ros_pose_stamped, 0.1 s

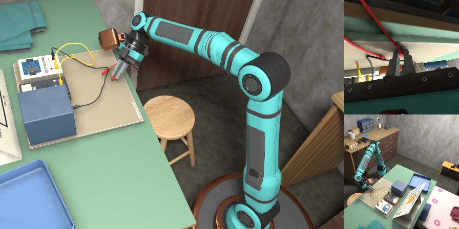R 718 -313 30, 32 62 -72, -89 45 0, 11. Camera 464 618 986, 0 -64 -77, -98 -17 14
pose: {position: {x: 0.7183, y: -0.3128, z: 0.0299}, orientation: {x: -0.484, y: 0.790, z: 0.197, w: 0.320}}
gripper: {position: 0.0107}

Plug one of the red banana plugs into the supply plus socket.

pose: {position: {x: 0.7182, y: -0.3129, z: 0.0297}, orientation: {x: -0.484, y: 0.790, z: 0.197, w: 0.320}}
gripper: {position: 0.0000}
